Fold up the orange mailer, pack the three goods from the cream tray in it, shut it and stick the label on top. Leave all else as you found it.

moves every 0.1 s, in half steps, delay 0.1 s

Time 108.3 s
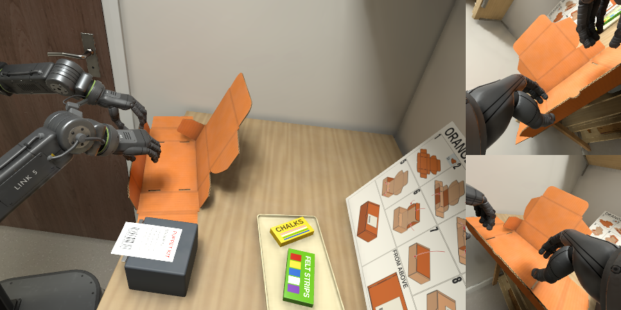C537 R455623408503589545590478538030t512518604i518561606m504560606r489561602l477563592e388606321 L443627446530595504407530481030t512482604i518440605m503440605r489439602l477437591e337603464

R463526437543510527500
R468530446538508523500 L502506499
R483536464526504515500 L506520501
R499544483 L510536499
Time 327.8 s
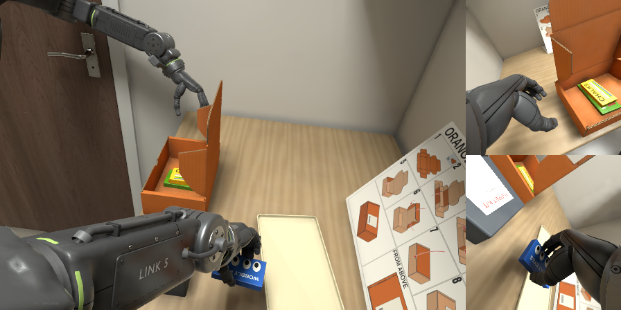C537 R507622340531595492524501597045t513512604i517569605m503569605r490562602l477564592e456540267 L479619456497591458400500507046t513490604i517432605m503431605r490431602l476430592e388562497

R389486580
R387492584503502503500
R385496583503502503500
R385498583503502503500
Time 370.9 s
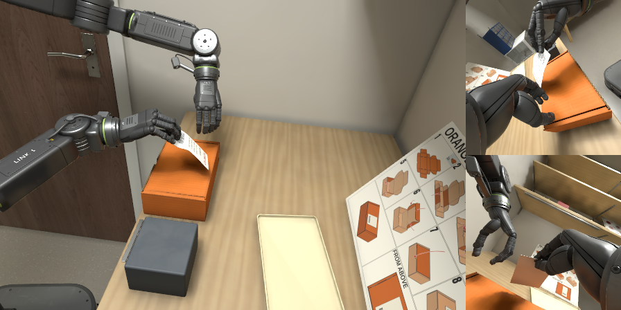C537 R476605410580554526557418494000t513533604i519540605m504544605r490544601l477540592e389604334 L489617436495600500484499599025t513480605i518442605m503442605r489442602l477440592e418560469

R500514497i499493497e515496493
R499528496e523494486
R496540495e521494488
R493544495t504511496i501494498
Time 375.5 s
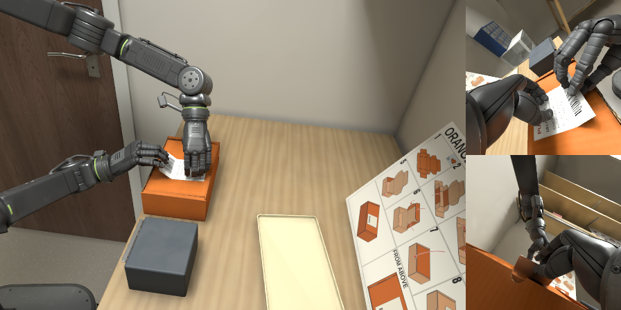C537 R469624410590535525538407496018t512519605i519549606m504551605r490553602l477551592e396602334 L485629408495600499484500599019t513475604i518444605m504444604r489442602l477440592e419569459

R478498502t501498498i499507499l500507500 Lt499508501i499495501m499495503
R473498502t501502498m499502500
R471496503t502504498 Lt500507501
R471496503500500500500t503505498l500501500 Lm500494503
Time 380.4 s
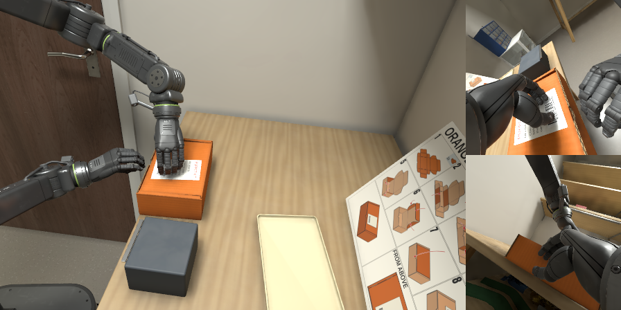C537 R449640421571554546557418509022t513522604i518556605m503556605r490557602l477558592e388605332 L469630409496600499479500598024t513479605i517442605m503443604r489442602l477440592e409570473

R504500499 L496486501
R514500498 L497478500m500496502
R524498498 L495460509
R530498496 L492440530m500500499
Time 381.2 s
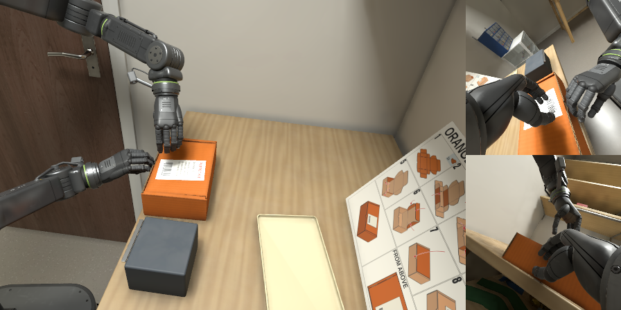C537 R456640421571554546557418509022t513522604i518556605m503556605r490557602l477558592e392603334 L467618421496600500479499598026t512480605i518442606m503441606r489442602l477440592e404564482

R515494493e523492496 L494468612e466466544
R480486485r500501500 L494468612
R451472473 L493474592
R437456456 L495480559
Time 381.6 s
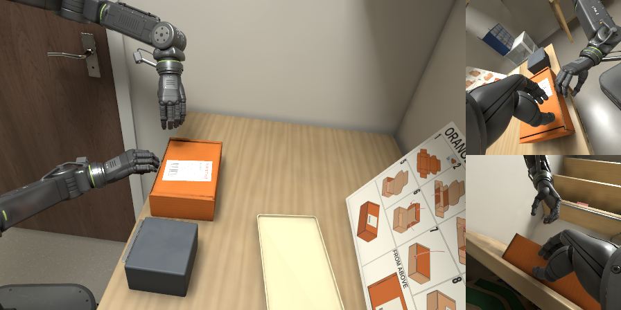C537 R456639419571554546557418509022t513522604i518556605m503556605r489557602l477558592e394603331 L467613439495600500479499598026t512480605i518442606m503441606r489442602l477440592e398558488

R440440438
R447428421
R454420411
R457414405
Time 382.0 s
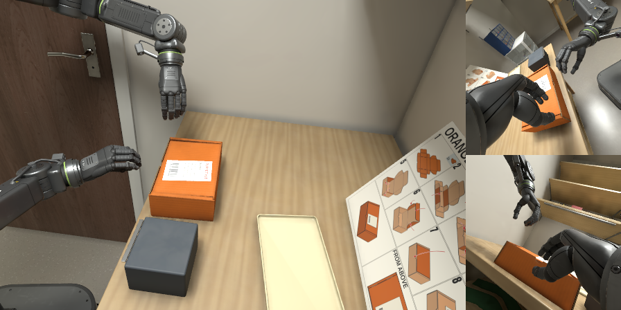C537 R447629409570555545557419509022t513522604i518556605m503556605r489558602l477558592e388605315 L466611442495600500479499598026t512480605i518442606m503441606r489442602l477440592e397558489

R459410404e480484389
R457410405e480476392
R465426420e485476413
R476452447
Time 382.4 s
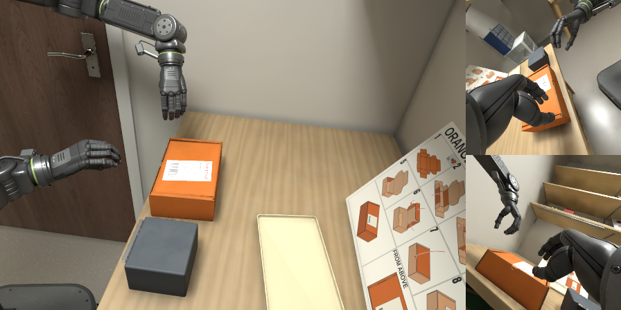C537 R441615394570555546557419510022t513522604i518556605m503556605r489558602l477558592e385602297 L466611442495600500479499598026t512480605i518442606m503441606r489442602l477440592e397558489

hold
hold
hold
hold
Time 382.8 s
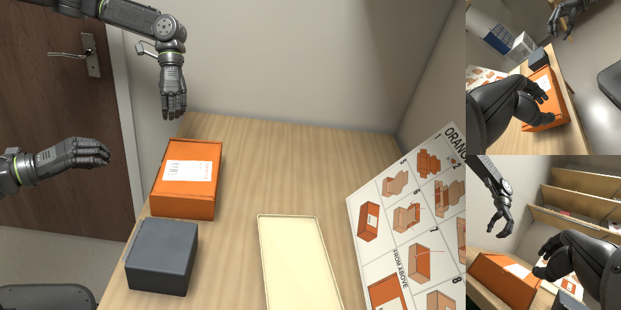C537 R440612391571554546557418509022t513522604i518556605m503556605r489558602l477558592e384601294 L467612442495600500479499598026t512480605i518442606m503441606r489442602l477440592e397558489

hold
hold
R496498498 L497498497
R495498497
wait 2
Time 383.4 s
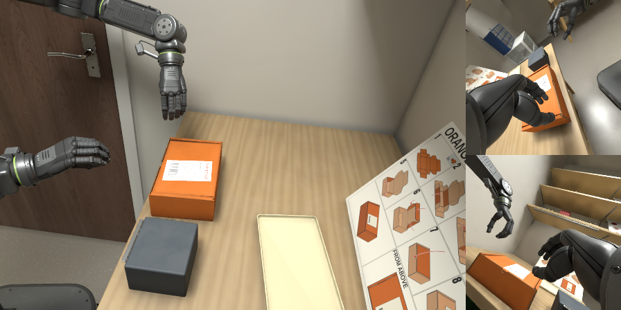C537 R440612391571554546557418509022t513522604i518556605m503556605r489558602l477558592e384601294 L466612442495600500479499598026t512480605i518442606m503441606r489442602l477440592e397558489

L497498497
hold
hold
hold
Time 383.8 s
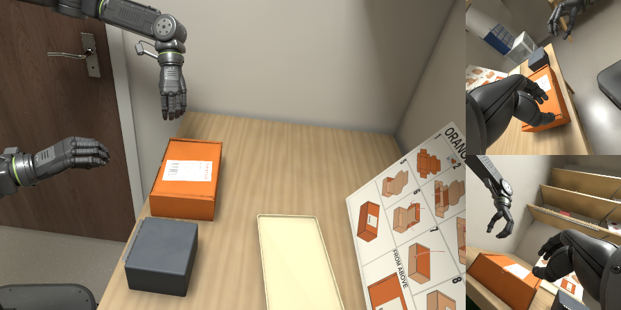C537 R440612391571554546557418509022t513522604i518556605m503556605r489558602l477558592e384601294 L466612442495600500479499598026t512480605i518442606m503441606r489442602l477440592e397558489

hold
hold
hold
hold
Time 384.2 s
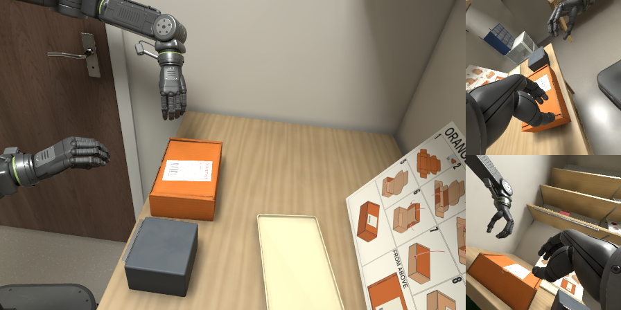C537 R440612391571554546557418509022t513522604i518556605m503556605r489558602l477558592e384601294 L466612442495600500479499598026t512480605i518442606m503441606r489442602l477440592e397558489

done
